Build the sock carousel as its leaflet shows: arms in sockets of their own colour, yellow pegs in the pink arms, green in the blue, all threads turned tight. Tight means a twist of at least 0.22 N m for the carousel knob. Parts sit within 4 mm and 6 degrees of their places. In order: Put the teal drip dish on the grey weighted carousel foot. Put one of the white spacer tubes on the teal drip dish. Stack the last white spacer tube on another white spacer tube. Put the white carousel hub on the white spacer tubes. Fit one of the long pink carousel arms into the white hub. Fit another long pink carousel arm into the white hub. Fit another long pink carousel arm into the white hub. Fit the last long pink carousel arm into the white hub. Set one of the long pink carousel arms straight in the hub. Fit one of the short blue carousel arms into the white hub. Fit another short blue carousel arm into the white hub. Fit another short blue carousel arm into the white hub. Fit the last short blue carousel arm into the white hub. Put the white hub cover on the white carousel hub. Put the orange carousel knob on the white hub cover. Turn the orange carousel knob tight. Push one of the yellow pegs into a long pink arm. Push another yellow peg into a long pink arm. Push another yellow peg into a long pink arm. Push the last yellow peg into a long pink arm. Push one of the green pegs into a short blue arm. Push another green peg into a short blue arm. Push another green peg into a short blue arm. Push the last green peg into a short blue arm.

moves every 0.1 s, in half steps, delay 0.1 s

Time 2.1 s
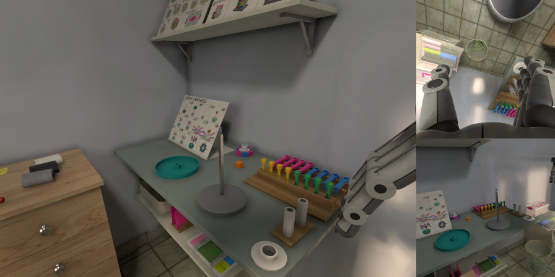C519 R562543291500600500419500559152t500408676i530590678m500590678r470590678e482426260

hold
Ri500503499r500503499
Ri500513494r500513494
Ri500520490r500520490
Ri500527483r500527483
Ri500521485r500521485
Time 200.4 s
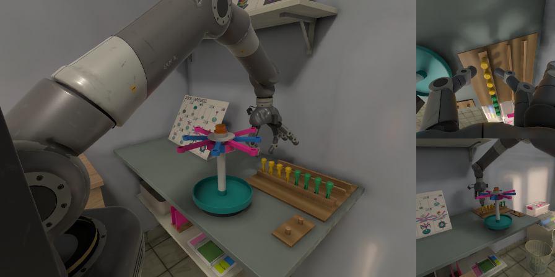C519 R553581441505600502592494539038t500468676i530625657m500530678r470624657e499475363

hold
hold
R498512500
R498522500
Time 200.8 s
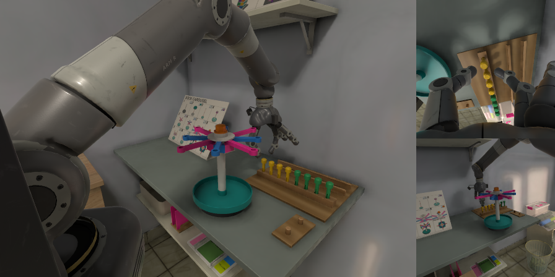C519 R553581441506600502592493539038t500468676i530625657m500530678r470624657e499476363

R498532500
R500534500
R500528500e512512500
R500518500e510508498
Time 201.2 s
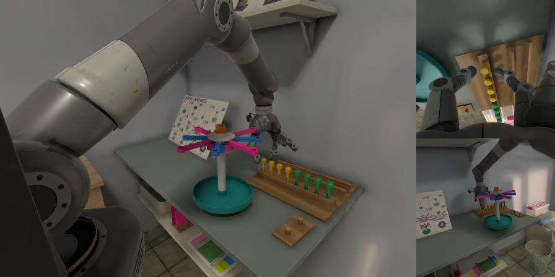C519 R553589441506600502592494539038t500468676i530625657m500530678r470624657e500478365

hold
R498500500
hold
hold
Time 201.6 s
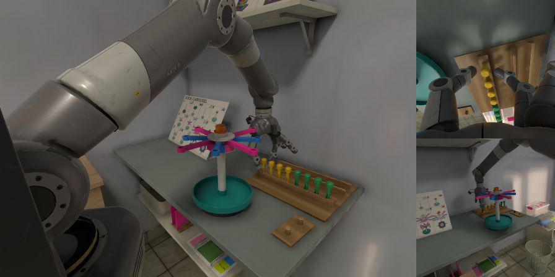C519 R553590441506600502592494539038t500468676i530625657m500530678r470624657e501479364

Rt500504500m500496500
Rm500495500
Rt500504500m500495500
Rt500504500m500495500
Rt500504500m500495500
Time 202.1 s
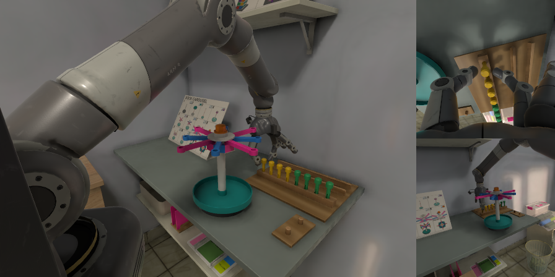C519 R553590441506600502592494539030t500472676i530625657m500525678r470624657e501479364

Rt500504500m500495500
Rt500504500m500495500
Rt500504500m500495500
Rt500504500m500495500
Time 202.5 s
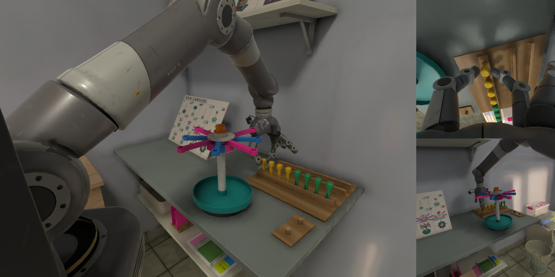C519 R553590441506600502592494539020t500476676i530625657m500520678r470624657e501479364

Rt500504499i500499501m500492497r500500501
Rt500513495i500495504m500477490r500495505
Rt500523489i500493506m500464480r500493506
Rt500526488i500492506m500462478r500491508
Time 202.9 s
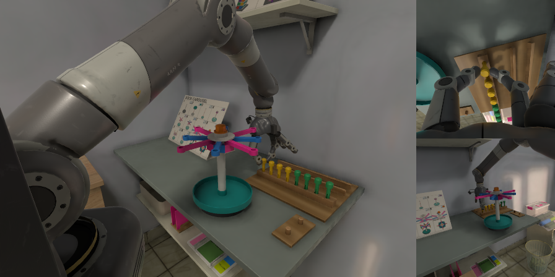C519 R553590441506600502592494539015t500478676i530623658m500517678r470624658e501479364

R500494500t500526488i500492506m500461478r500492506
R500486500i500492506r500492506
R500474500i500492505r500492506
R498466502i500492505r500492505
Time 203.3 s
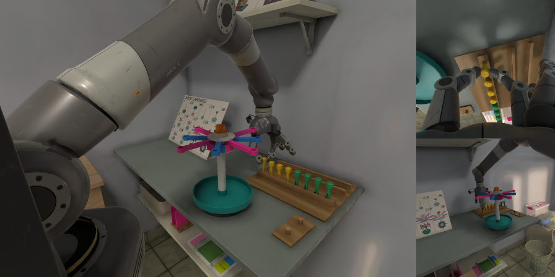C519 R553589441506600502592494539014t500479675i530613666m500516677r470613666e501478364

R490458508500504500500i500492505r500495503
R478454518500508502500i500492505
R457454529500514502500i500492505r500496502
R437458535502520500500
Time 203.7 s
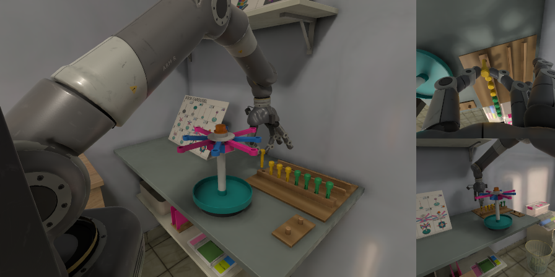C519 R551580443506600503593494536013t500479675i530603672m500516677r470606671e498475364

R419458538504520500500r500496502
R407456532504518502500i500499500r500496502
R402450520506514502500
R402444506506506502500r500496502
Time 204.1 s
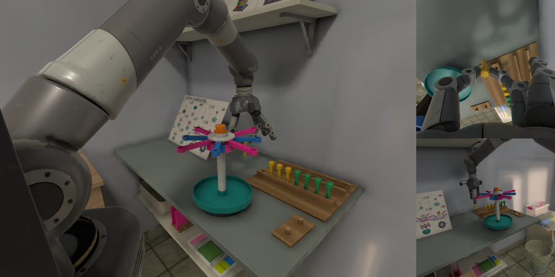C519 R534570451505600504597494522013t500479675i530598676m500516677r470601674e488469365

R406436494504496502500i500498501
R414428486504488502500e461448455
R425420478500480502500e467450449
R433416467498474500500i500498500r500498501e469456451
